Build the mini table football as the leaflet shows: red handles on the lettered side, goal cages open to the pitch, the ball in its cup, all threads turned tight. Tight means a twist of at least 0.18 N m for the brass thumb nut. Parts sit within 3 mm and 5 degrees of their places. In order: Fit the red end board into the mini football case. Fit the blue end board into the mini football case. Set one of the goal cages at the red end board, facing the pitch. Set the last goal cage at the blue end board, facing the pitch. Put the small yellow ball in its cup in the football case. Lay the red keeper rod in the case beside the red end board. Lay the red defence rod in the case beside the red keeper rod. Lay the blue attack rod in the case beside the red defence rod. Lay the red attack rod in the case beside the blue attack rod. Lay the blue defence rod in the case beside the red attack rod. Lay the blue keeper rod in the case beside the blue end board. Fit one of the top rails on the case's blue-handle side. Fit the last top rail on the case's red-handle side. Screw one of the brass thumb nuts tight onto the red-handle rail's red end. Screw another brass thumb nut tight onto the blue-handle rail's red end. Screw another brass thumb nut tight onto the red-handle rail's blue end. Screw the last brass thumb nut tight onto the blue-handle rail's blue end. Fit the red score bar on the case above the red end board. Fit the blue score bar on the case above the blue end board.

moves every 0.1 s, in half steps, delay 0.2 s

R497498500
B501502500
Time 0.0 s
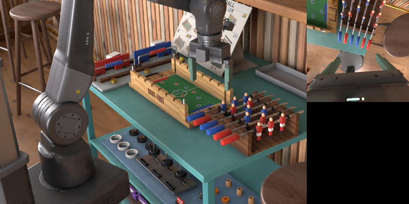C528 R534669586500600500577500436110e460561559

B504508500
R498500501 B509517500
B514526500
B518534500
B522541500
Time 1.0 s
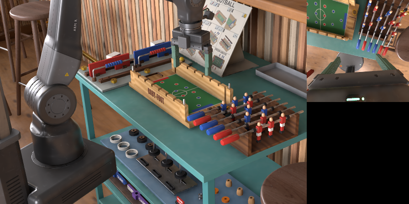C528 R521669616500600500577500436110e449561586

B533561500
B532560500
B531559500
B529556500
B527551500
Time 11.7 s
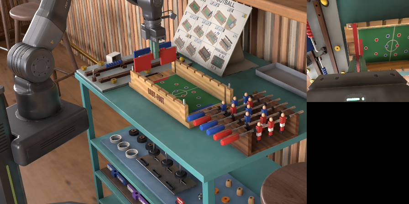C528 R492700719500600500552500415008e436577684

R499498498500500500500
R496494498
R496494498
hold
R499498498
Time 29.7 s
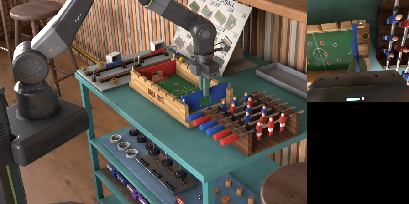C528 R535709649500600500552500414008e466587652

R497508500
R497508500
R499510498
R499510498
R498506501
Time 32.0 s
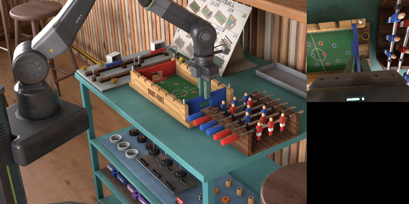C528 R535709649500600500552500414020e466587652

R490494510500504500540
R478498525500506500540
R464498547500512500540
R449498570500520500525
R437498585500524500500
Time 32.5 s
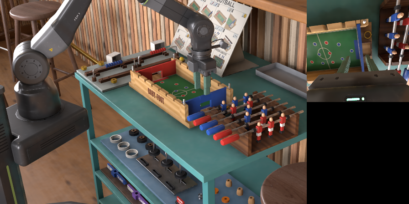C528 R532707652500600500548500413058e464585653

R433498593500526500500
R432498594500526500500
R430498595500526500500
R430498595500526500500
R430500595502526499500
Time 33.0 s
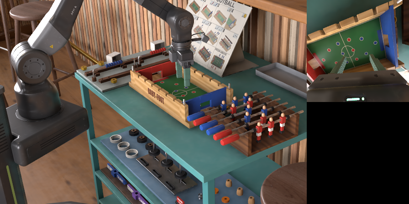C528 R515706676500600499527499404072e454580665

R432498594502528499500
R432498594501528502500
R432500594501526502500
R432500594502526499500
R432498594502526499500
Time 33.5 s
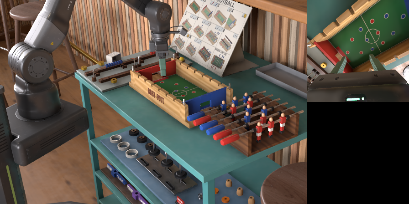C528 R497707702500600499502499400072e443577677

R432498594501526502500
R432498594501526502500
R432498594500528500500
R430500593502528499500
R433500593503526500500
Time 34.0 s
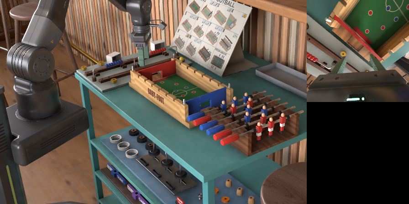C528 R479707728500600499478499402072e432578689

R433498593501526502500
R432498594501526502500
R432500594500526500500
R433498593502526499500
R437500588503526500500
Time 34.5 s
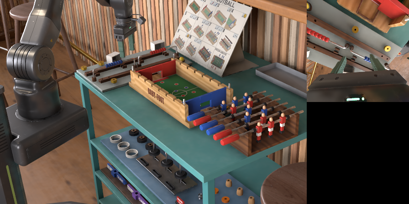C528 R460707753500600499454500411072e421581701

R442502582503524500500
R454512564501518502500
R470526538500512500500
R487530516
R496526505
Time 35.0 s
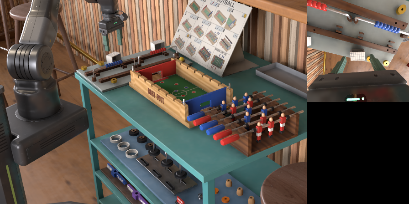C528 R445709774500600499437500422072e412588712

R500514500
R500506497
hold
hold
hold
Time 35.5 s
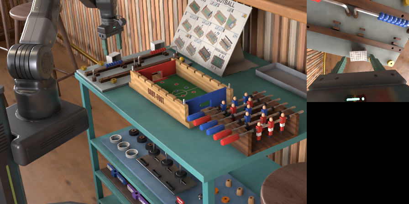C528 R444714776501600500436500423072e412592716

hold
hold
R502498496
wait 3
R499506496501504502500
R498516494501506502500
R499528496
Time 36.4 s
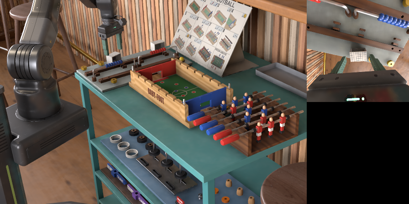C528 R445714776500600500435500424072e412592716

R499532498
R499526498
R499516498
R500506497
R502502499502500499479
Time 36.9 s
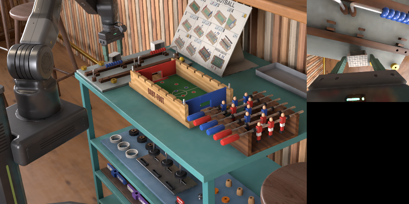C528 R444721775500600500434500425072e413595719

hold
hold
hold
hold
hold
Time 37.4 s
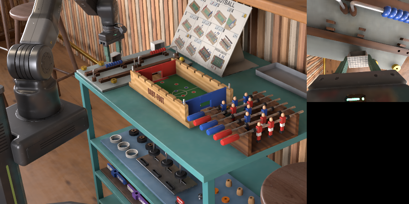C528 R444722775500600500434501425055e413596719

R499496498500500500494
R499488498
R501476494
R510454486500502500500
R523434474500506500500
R542426451500508500500
R557432431500512500500
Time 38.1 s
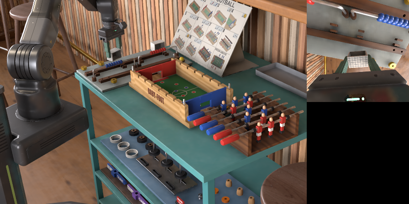C528 R446715774500600500433500425055e413593717

R568452419498514501500
R573474415498514501500
R576490413500514500500
R576496413499516498500
R576496413499516498500
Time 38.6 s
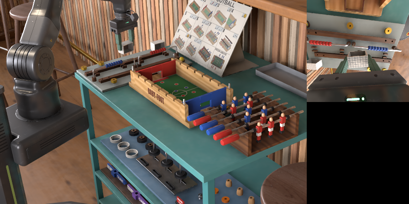C528 R465702752500600500424500435055e421580700

R574498414500514500500
R569498417500514500500
R563498426499514498500
R549498444499510498500
R530500462499506498500
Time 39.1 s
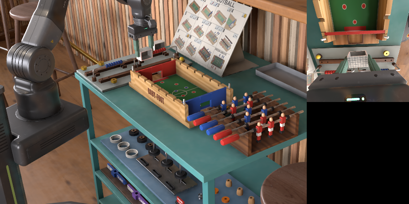C528 R482702732500600500417500445055e430578692

R513502481
R503508493
R499522498500500500500
R499538498
R500548500
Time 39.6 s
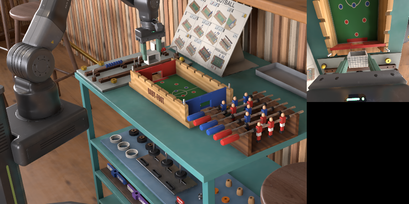C528 R488704726500600500414500448055e435578688

R498550501
R497538500
R499522498
R499508498
hold
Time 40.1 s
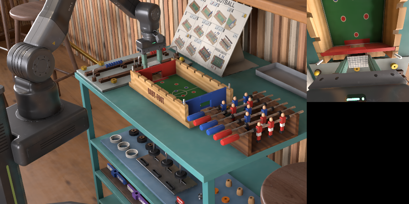C528 R488715726500600500414500448055e439584693

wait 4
R497498500
hold
hold
hold
R500500497
R503502493
R503504491
R501504492
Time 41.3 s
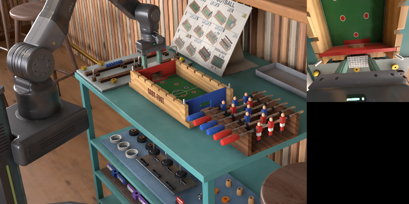C528 R488716726500600500414500448055e439585694

R499504496
R499504498
R500508500
R500508500
R499506498
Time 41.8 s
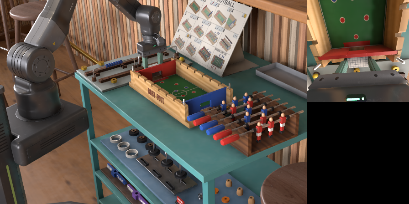C528 R489717724500600500414500448055e440586694

R499504498
R499504498
R497504500
R497502500
hold
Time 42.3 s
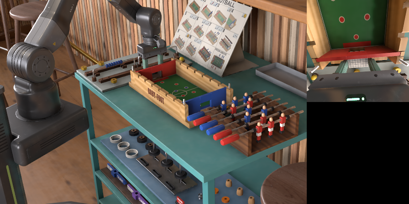C528 R489719724500600500414500448055e441587695

hold
R499502498500500500512
hold
hold
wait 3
R499492498
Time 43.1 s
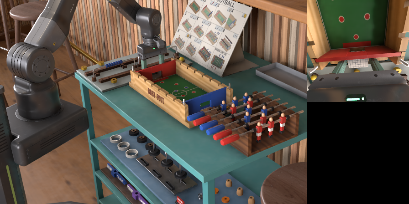C528 R489720724500600500414500448067e442587695

R499482498
R499466498
R499446498
R498440501500500500505
R498454501
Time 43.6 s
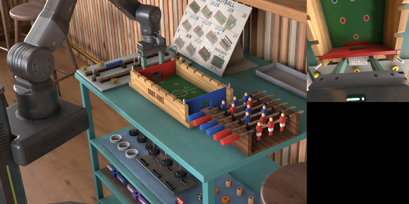C528 R489715724500600500414500448067e440585693

R499474508
R501490526
R503498554
R504500583
R506498606
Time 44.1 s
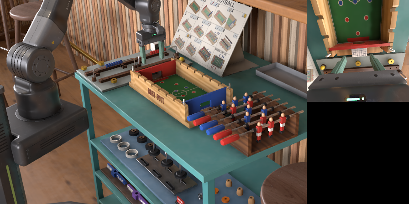C528 R489707728500600500414500448072e436581691

R505498616
R505500619
R506500620
R506498620
R506498620
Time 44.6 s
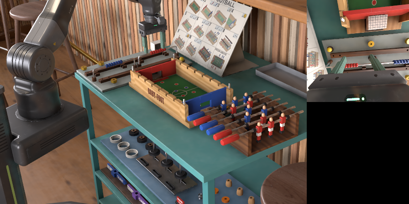C528 R491707758500600499414500448072e437592705

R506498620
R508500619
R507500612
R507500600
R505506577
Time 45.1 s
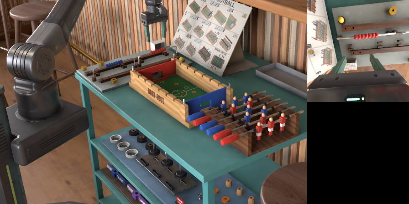C528 R493707791500600499414500448072e437614722

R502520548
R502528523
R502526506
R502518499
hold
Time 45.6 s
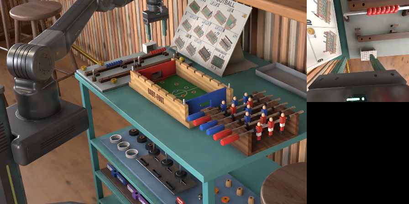C528 R493712806500600499414500448072e438640732

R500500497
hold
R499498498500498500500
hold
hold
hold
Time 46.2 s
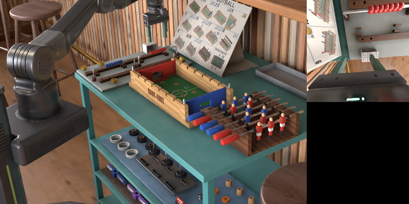C528 R494714806500600500415500448072e438641732

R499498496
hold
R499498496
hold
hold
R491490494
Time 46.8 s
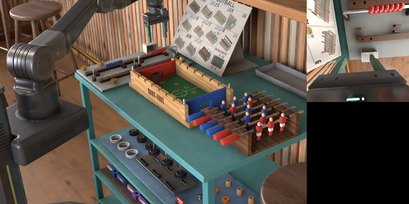C528 R493714806500600500415500448072e438641732

R480482489500502500500
R465480485
R455488480500502500500
R462498485
R478506489
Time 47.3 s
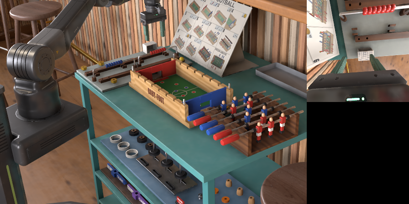C528 R490711804500600500414500448072e436632731

R493514493
R498512497
hold
hold
R500498497
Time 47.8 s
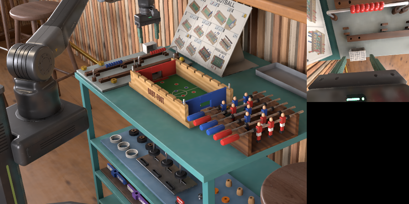C528 R484713802500600499414500449072e433626730

hold
R500500497
R500506497503500500500
R500516497
R500526497
R499534498
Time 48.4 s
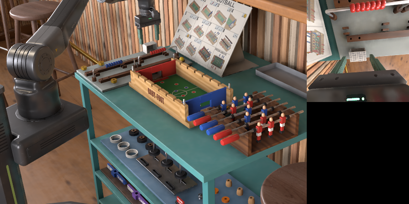C528 R484715802500600501414500449072e433626730

R499530498
R500518497
R500506497
R500502497500500500479
hold
